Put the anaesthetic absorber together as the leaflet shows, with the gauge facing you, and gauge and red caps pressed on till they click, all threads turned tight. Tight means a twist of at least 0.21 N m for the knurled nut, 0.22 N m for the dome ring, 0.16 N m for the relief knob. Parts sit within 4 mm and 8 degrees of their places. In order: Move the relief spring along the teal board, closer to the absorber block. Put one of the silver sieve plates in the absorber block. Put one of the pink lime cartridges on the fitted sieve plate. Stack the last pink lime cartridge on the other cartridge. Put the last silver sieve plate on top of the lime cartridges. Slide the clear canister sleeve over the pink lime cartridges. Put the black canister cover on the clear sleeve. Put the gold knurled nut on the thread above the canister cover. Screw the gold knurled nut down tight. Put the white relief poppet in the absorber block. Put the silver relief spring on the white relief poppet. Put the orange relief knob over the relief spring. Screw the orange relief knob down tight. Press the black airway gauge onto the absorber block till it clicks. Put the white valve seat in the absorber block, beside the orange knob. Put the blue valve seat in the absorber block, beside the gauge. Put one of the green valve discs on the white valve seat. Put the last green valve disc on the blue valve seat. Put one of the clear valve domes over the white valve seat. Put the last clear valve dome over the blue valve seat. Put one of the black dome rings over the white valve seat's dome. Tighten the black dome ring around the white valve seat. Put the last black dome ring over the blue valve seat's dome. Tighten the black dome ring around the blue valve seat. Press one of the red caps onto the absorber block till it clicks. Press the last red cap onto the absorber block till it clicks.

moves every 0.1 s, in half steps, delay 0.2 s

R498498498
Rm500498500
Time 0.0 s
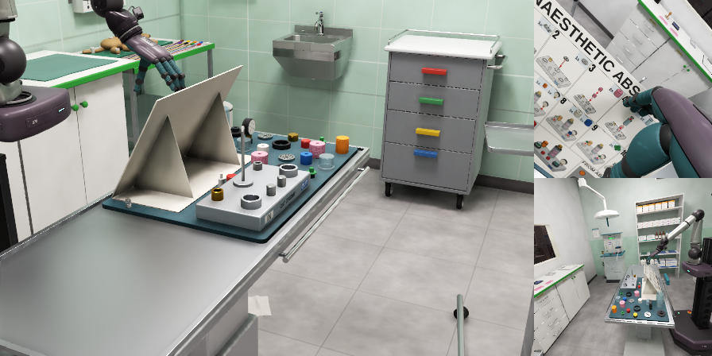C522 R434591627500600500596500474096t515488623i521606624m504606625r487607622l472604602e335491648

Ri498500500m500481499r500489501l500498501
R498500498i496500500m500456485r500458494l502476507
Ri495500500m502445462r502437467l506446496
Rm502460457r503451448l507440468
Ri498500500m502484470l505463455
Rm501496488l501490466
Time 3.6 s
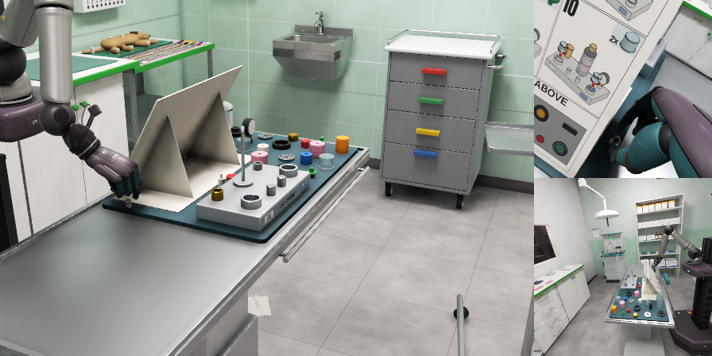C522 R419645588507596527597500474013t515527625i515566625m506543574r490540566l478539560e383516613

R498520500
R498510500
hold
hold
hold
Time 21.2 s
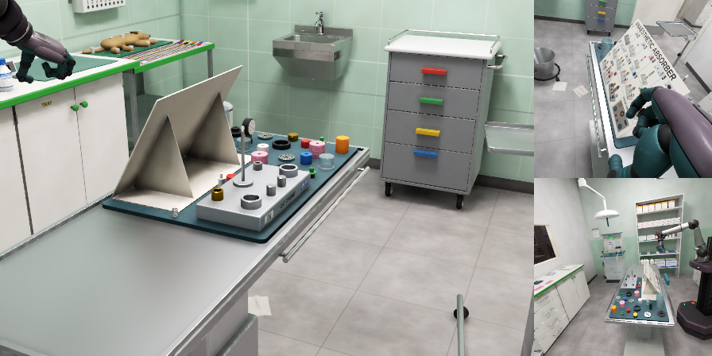C522 R376577581478593531583500556035t515512611i515581612m507544574r490540566l479539559e303510606

B475435525
B475436524
R499500499 B476438523
B477442522
B479446521
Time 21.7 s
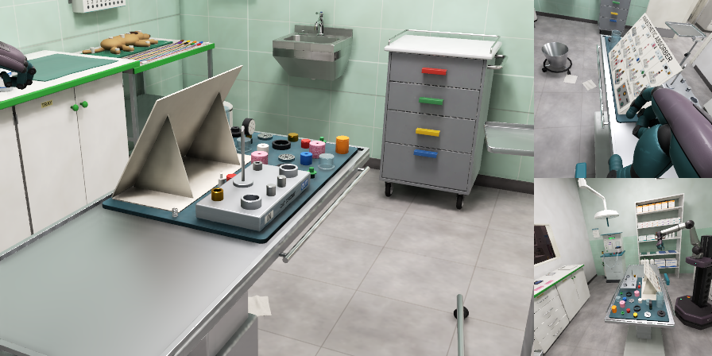C522 R363577558476593529577500563035t515512611i515581612m507544574r490540566l479539559e288510576

B480450519
B483456517
B485463514
B488470511
B491478508
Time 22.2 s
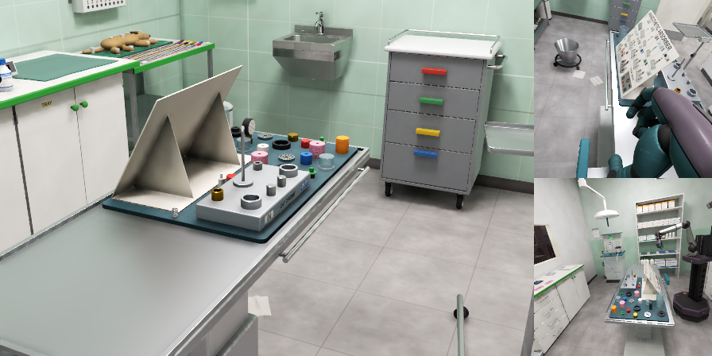C522 R355577542474592528573500568035t515512611i515581612m507544574r490540566l479539559e279510553

B495487505
B498494503
B500497503
B500493505
B501487509
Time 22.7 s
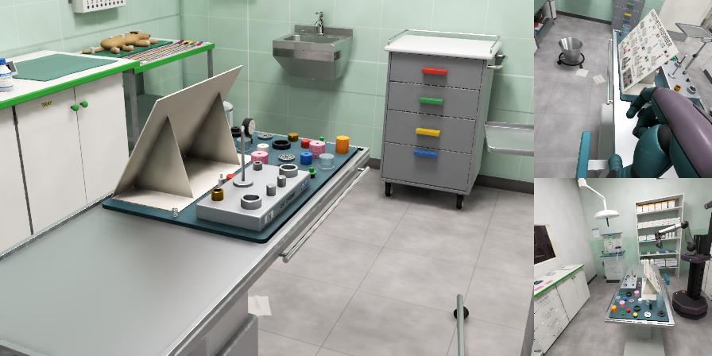C522 R353577538473593527572500570035t515512611i515581612m507544574r490540566l479539559e277510547

B501481513
B502475516
B502470520
B503466524
B503461527
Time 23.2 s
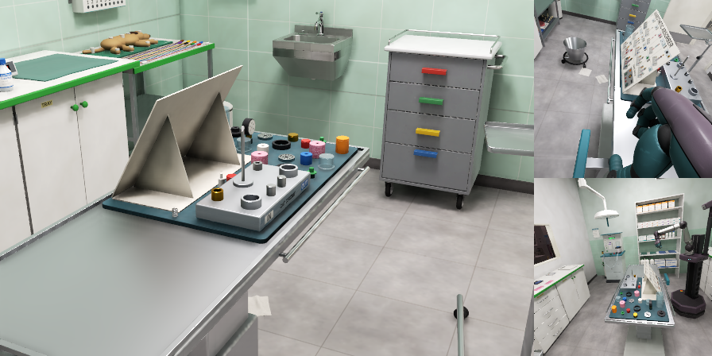C522 R356577534472593525568500573035t515512611i515581612m507544574r490540566l479539559e279510539

B504456531
B505452534
B505448536
B505444539
B506441541
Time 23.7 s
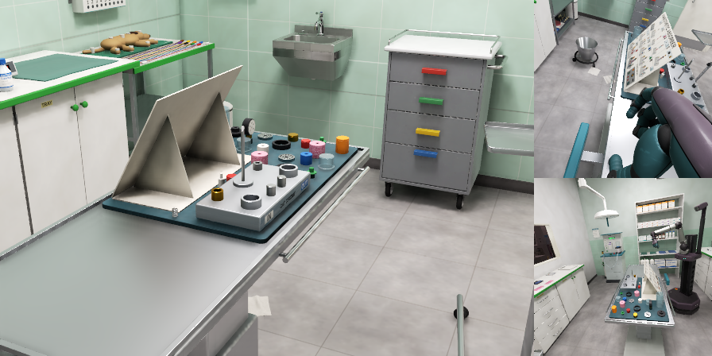C522 R362577524469593521558500582035t515512611i515581612m507544574r490540566l479539559e285510521

B507438543
B507435545
B507433548
B507431549
B508429549
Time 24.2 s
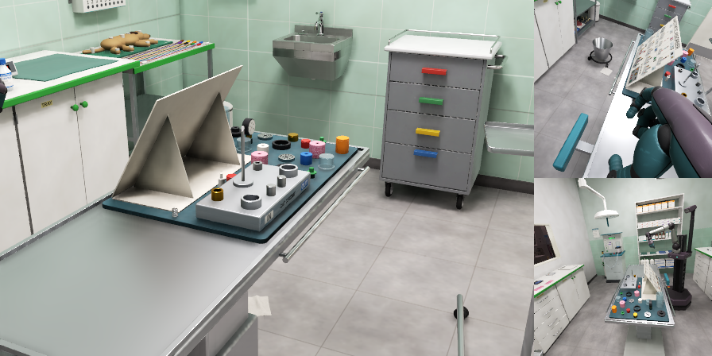C522 R372577514466593516544500590035t515512611i515581612m507544574r490540566l479539559e296510497

B508428550
B508427551
B508427551
B508427551
B508427551
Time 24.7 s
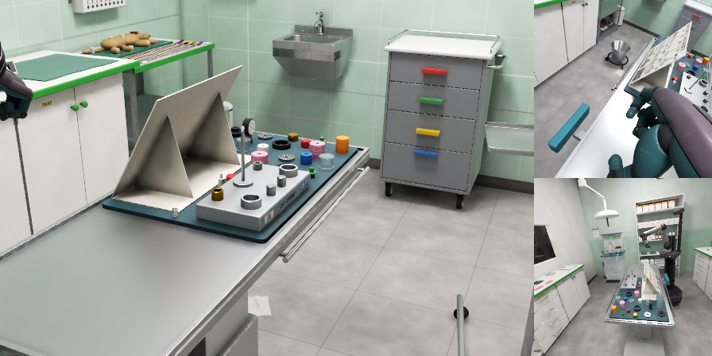C522 R385577503463593510526500596035t515512611i515581612m507544574r490540566l479539559e315510472

B508428551
B507430550
B507431548
B507433546
B507436545
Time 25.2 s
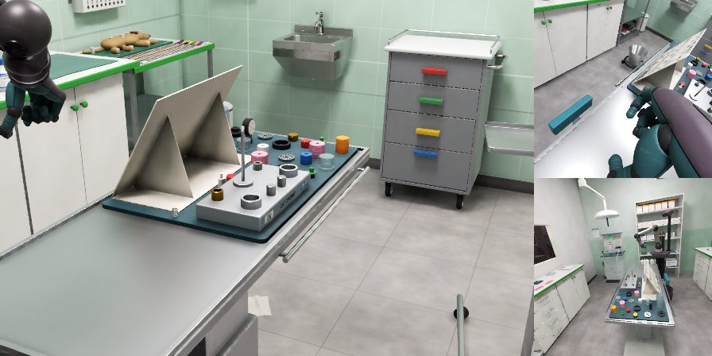C522 R400577496462593502507500600035t515512611i515581612m507544574r490540566l479539559e337510452

B506439543
B506442541
B506445538
B505449536
B504453533
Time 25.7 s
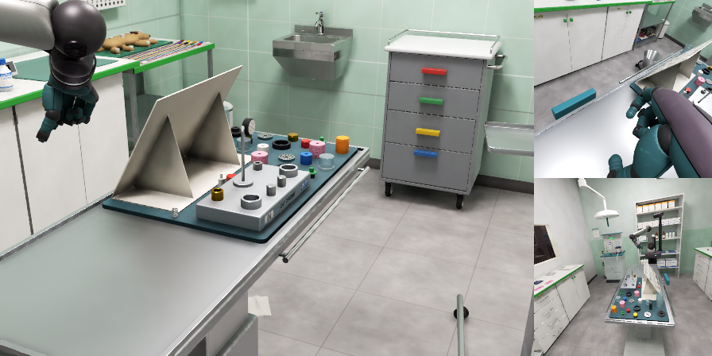C522 R414577492462593496491500600035t515512611i515581612m507544574r490540566l479539559e359510439

B503457530
B503462526
B503467523
B503472520
B502477516
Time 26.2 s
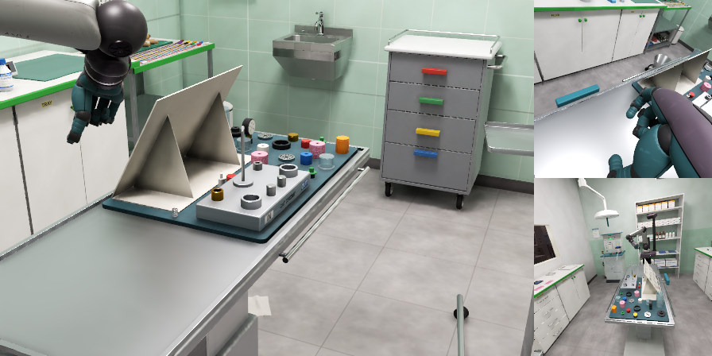C522 R424577491463592492480500598035t515512611i515581612m507544574r490540566l479539559e374510431

B501483512
B500488508
B500493505
B501496502
B501493501
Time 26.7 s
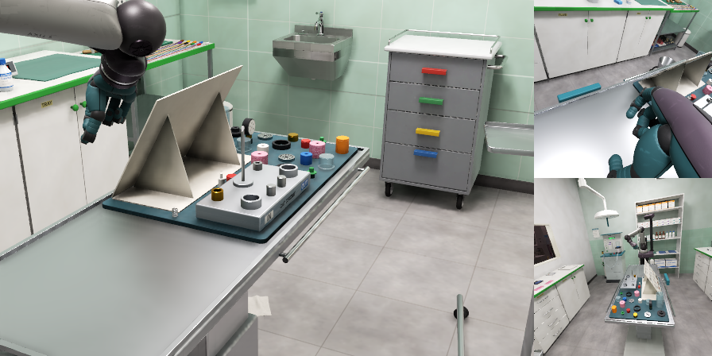C522 R427577490463592491476500597035t515512611i515581612m507544574r490540566l479539559e381510429

B502485501
B504475502
B506467504
B507459505
B507452505
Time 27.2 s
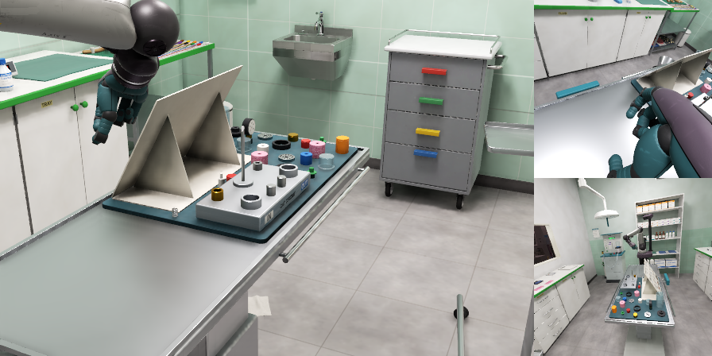C522 R438577488463593490475500597035t515512611i515581612m507544574r490540566l479539559e390510427

B508446506
B509441507
B510437507
B511435507
B511433507
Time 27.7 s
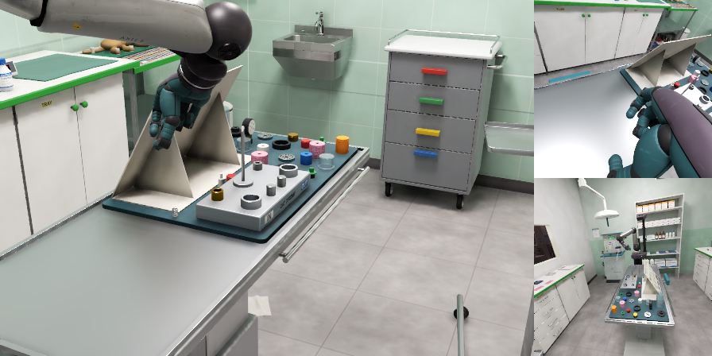C522 R463577482464593489473500596035t515512611i515581612m507544574r490540566l479539559e418510419

B511431508
B511431508
B510433507
B510436507
B510440507
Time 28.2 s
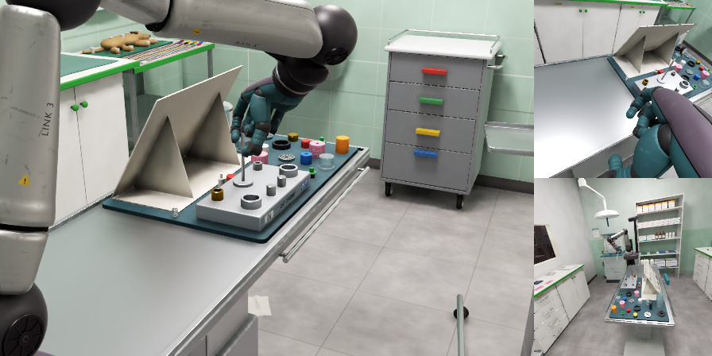C522 R497577475464592488471500596035t515512611i515581612m507544574r490540566l479539559e454510411

B509445506
B508451505
B507457505
B505464504
B504472503
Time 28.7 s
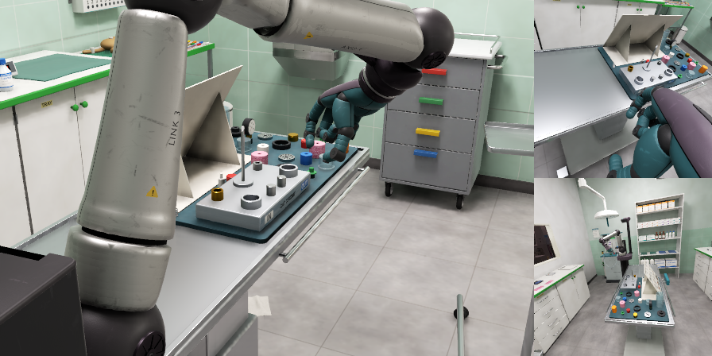C522 R525577470464592488468500595035t515512611i515581612m507544574r490540566l479539559e482510405

B503481502
B502490502
hold
hold
hold
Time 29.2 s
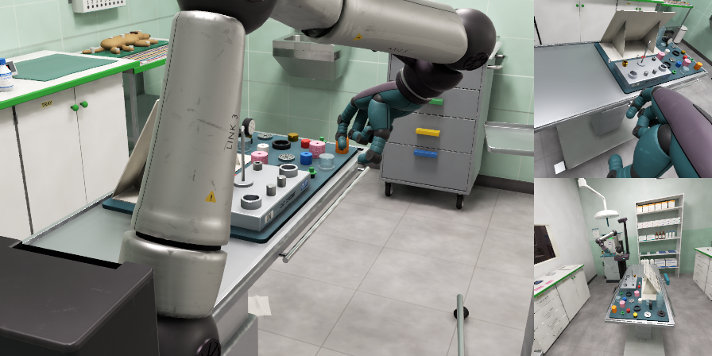C522 R532577469464592487468500595035t515512611i515581612m507544574r490540566l479539559e490510403

hold
hold
hold
B502497502
B504494506
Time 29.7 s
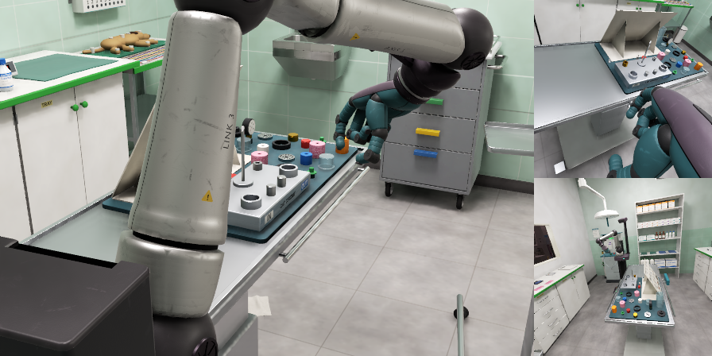C522 R531577469464593487468500595035t515512611i515581612m507544574r490540566l479539559e490510403

B507490509
B509487511
B512484514
B514481517
B516478520
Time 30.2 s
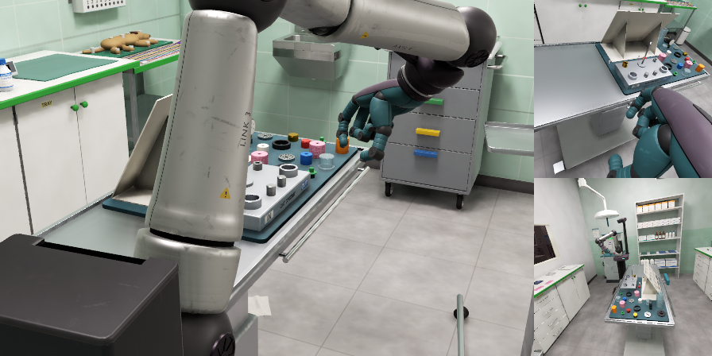C522 R534577474465593486464500593035t515512611i515581612m507544574r490540566l479539559e495510406

B518475523
B520472526
B522469528
B525466531
B527463533
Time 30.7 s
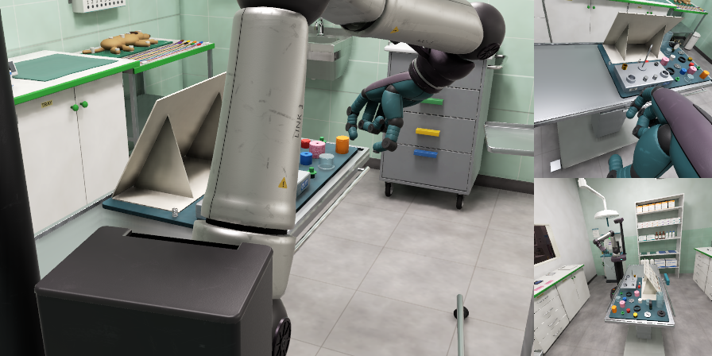C522 R541577485466593483455500589035t515512611i515581612m507544574r490540566l479539559e508510413

B529461536
B530459538
B532456540
B534454542
B536452544
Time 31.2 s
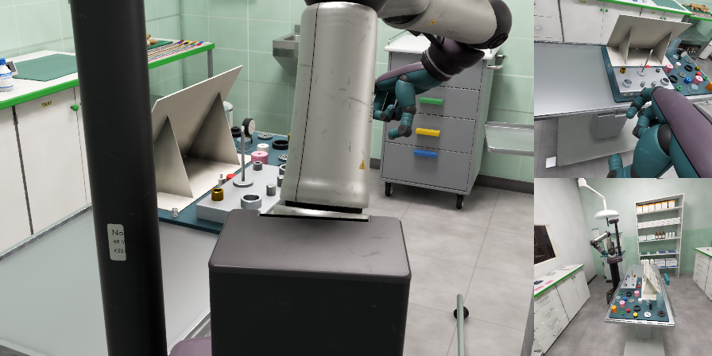C522 R548577501469593478444500583035t515512611i515581612m507544574r490540566l479539559e526510427

B538450546
B539448547
B540447549
B541446550
B542445551
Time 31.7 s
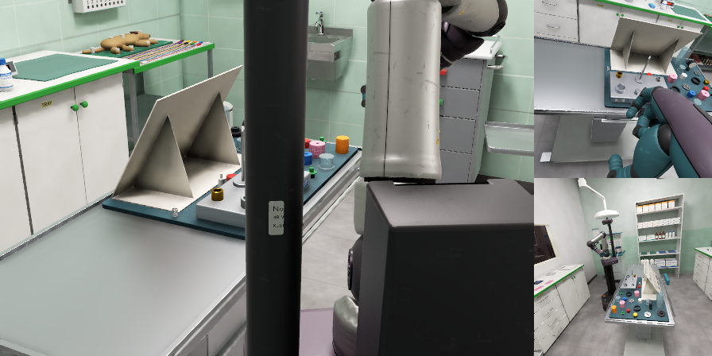C522 R554577524473593473430500571035t515512611i515581612m507544574r490540566l479539559e545510447

B543443552
B544442554
B545442554
B545441554
B545441555
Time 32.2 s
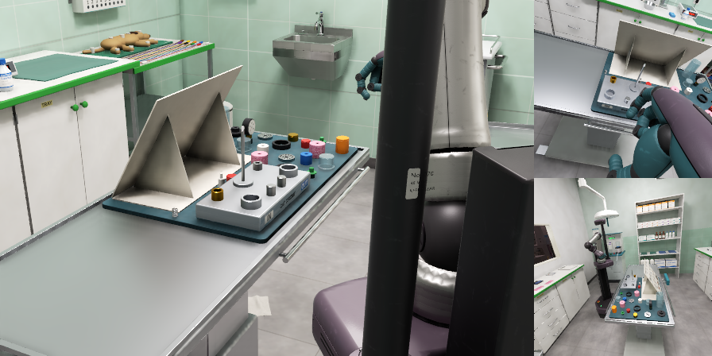C522 R556577552479593468417500556035t515512611i515581612m507544574r490540566l479539559e563510475

B546440556
B546440555
B546440555
B545441555
B545441555
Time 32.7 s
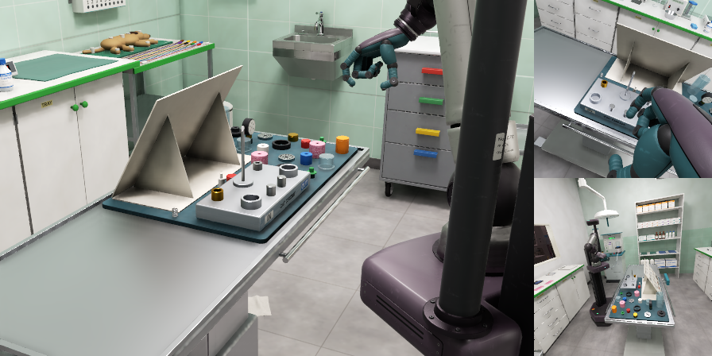C522 R553577580486593465407500537035t515512611i515581612m507544574r490540566l479539559e575510506

B545442554
B544442553
B543443552
B542445552
B541446550
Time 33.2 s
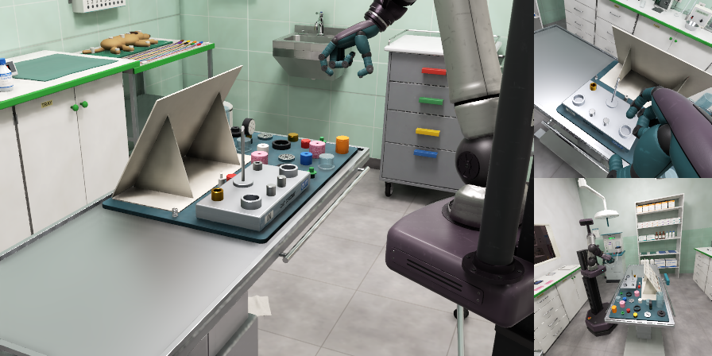C522 R542577609494593462401500516035t515512611i515581612m507544574r490540566l479539559e580510539

B540447549
B539449547
B537450546
B536452544
B534454542
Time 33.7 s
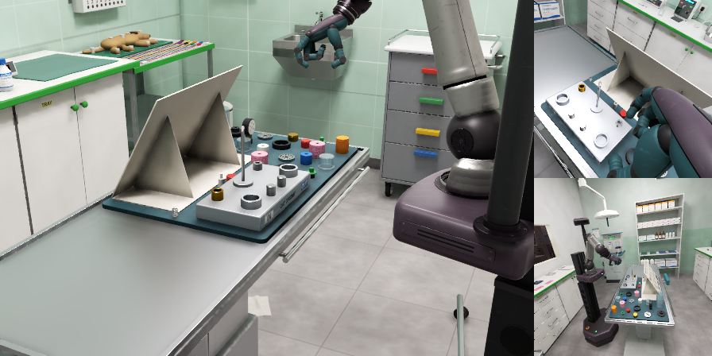C522 R530577628501592462400500499035t515512611i515581612m507544574r490540566l479539559e579510569

B532457540
B530459538
B529461535
B527463533
B525466531
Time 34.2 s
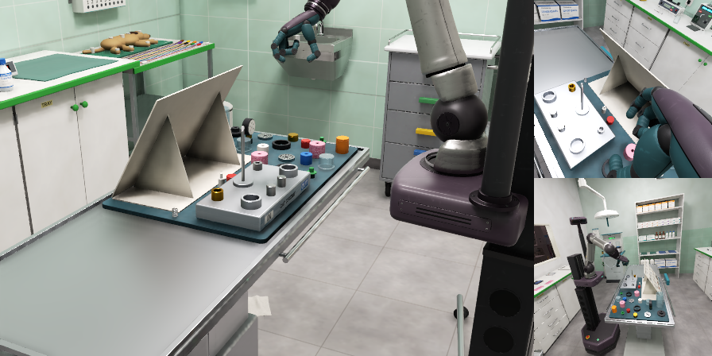C522 R517577644506593463401500484035t515512611i515581612m507544574r490540566l479539559e574510592

B522469528
B520472525
B518475523
B516478520
B514481517
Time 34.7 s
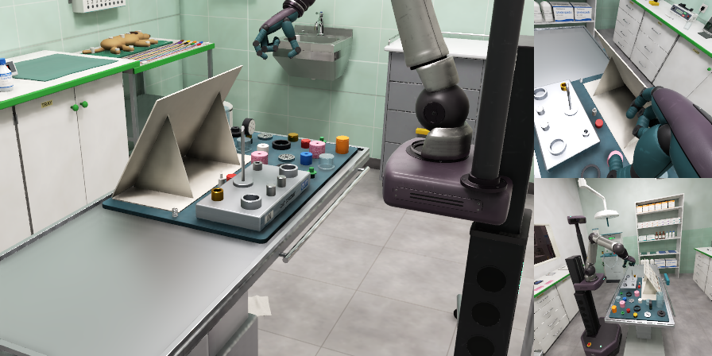C522 R505577654511593464404500473035t515512611i515581612m507544574r490540566l479539559e569510608

B511484514
B509487512
B506491509
B504494506
hold
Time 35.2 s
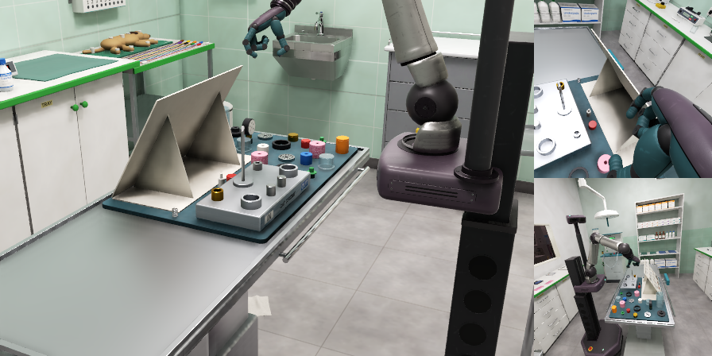C522 R500577658512592464405500469035t515512611i515581612m507544574r490540566l479539559e565510616

hold
hold
hold
hold
hold
